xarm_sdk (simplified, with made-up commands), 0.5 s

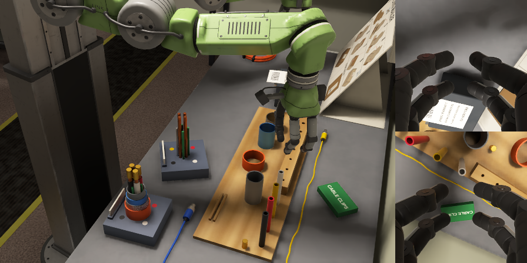R 610 -5 999, 0 1 -100, -70 71 0, 25, tips 18 -20 147, 18 21 147, -18 20 147, -18 -21 147. L 354 573 960, 0 0 -100, 82 58 0, 15, tips 18 16 147, 18 -15 147, -18 -15 147, -18 15 147. Base. Camera 872 -770 1626, -44 66 -61, 83 55 0
right.set_servo_cartesian([610.5, -4.5, 999.5, 179.9, 0.3, -135.6])
right.set_gripper_position(169)
right.move_thumb(18.2, -20.1, 146.6)
right.move_index(18.4, 21.0, 147.2)
right.move_middle(-18.4, 20.4, 146.7)
right.move_ring(-18.4, -20.6, 146.8)
left.set_servo_cartesian([354.1, 572.5, 959.5, -180.0, 0.3, 125.2])
left.set_gripper_position(101)
left.move_thumb(18.4, 15.5, 146.6)
left.move_index(18.4, -15.4, 146.8)
left.move_middle(-18.4, -15.4, 146.8)
left.move_ring(-18.4, 15.4, 146.8)
base.move(0.0, 0.0, 0.0)

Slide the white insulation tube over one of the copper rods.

right.set_servo_cartesian([610.6, -3.3, 999.5, 180.0, 0.1, -135.6])
right.set_gripper_position(172)
right.move_thumb(18.2, -19.9, 146.6)
right.move_index(18.4, 21.1, 147.1)
right.move_middle(-18.4, 20.5, 146.7)
right.move_ring(-18.4, -20.7, 146.7)
left.set_servo_cartesian([354.0, 573.8, 958.0, -179.8, 0.5, 125.2])
left.set_gripper_position(103)
left.move_thumb(18.4, 16.2, 145.9)
left.move_index(18.4, -15.7, 146.9)
left.move_middle(-18.4, -15.7, 146.9)
left.move_ring(-18.4, 15.7, 146.9)
base.move(0.3, 1.8, 0.0)
